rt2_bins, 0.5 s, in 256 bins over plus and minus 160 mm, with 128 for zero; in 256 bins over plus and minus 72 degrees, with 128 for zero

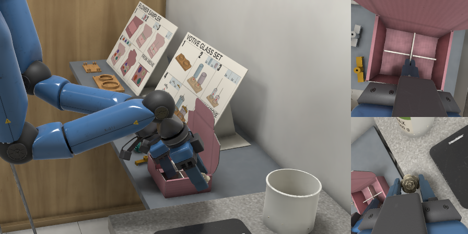R 559 -216 134, 50 1 -87, -21 -97 -12, 47. L 528 -4 34, 45 6 -89, 13 -99 0, 2. Base. Camera 220 -1407 848, 20 89 -41, 98 -20 5

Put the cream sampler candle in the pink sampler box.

0 127 131 128 128 128 128 134 128 128 132 128 128 128 213 128 128 128
